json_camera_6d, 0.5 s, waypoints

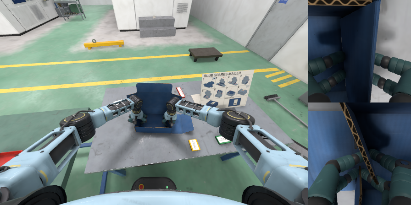R 111 151 775, -1 65 76, -100 -2 0, 0, tips 18 8 123, 19 21 129, -19 6 125, -19 -8 125. L -122 148 775, -5 69 72, -100 -6 -2, 28, tips 19 17 109, 19 -27 112, -19 -30 114, -19 18 109. Base. Head 0 50. Camera 707, 0 -64 -77
{"right": {"position": [0.111, 0.151, 0.775], "rotation": [-0.021, 0.762, -0.647, -1.000, -0.025, 0.003], "gripper": 0.000, "thumb": [0.018, 0.008, 0.123], "index": [0.019, 0.021, 0.129], "middle": [-0.019, 0.006, 0.125], "ring": [-0.019, -0.008, 0.125]}, "left": {"position": [-0.122, 0.148, 0.775], "rotation": [-0.031, 0.718, -0.695, -0.998, -0.059, -0.016], "gripper": 0.028, "thumb": [0.019, 0.017, 0.109], "index": [0.019, -0.027, 0.112], "middle": [-0.019, -0.030, 0.114], "ring": [-0.019, 0.018, 0.109]}, "base": [0.000, 0.000, 0.000], "head": [0.001, 0.872]}

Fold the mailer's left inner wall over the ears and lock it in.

{"right": {"position": [0.111, 0.150, 0.778], "rotation": [-0.028, 0.765, -0.643, -1.000, -0.022, 0.017], "gripper": 0.000, "thumb": [0.019, 0.021, 0.113], "index": [0.019, 0.001, 0.122], "middle": [-0.019, -0.006, 0.118], "ring": [-0.019, 0.005, 0.118]}, "left": {"position": [-0.122, 0.150, 0.779], "rotation": [-0.031, 0.717, -0.696, -0.998, -0.059, -0.017], "gripper": 0.017, "thumb": [0.019, 0.010, 0.106], "index": [0.019, -0.019, 0.108], "middle": [-0.019, -0.020, 0.110], "ring": [-0.019, 0.008, 0.104]}, "base": [0.000, 0.000, 0.000], "head": [0.002, 0.872]}
